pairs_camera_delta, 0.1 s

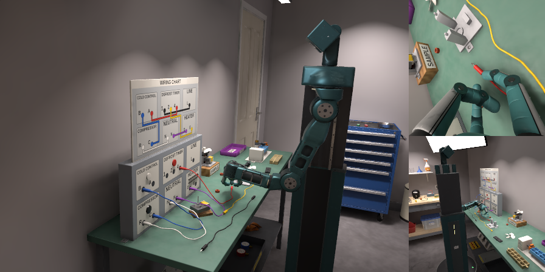R 147 248 1698, 5 61 79, -11 79 -60, 30, tips 0 29 106, 18 10 152, -18 10 152. Base. Camera 1504, 3 -98 -21

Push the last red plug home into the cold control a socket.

position x=+0 y=+1 z=+4 rotation rx=-0.1 ry=-0.1 rz=+0.0 grip=-1 thumb thumb_x=+0 thumb_y=+0 thumb_z=+0 index index_x=+0 index_y=+0 index_z=+0 middle middle_x=+1 middle_y=+0 middle_z=-1 | base forward=+0 left=+0 turn_left=+0.0
